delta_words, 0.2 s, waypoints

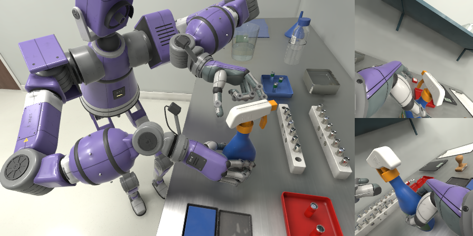R 116 424 329, 76 48 44, 50 0 -86, 49, tips 15 19 124, 21 85 129, 4 80 126, -12 83 122. L 123 306 375, 14 48 -87, -99 12 -9, 59, tips 15 4 124, 16 -97 125, 6 -43 74, -10 -40 66. Camera 1399, -5 66 75, 100 7 0

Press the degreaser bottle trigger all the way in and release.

R down 1 tipaway 0 close 15t500519496i500503499m501484496r500500500 L right 4 down 7 near 25 tipaway 0 close 1t500499500i500500500m500500500r500500500
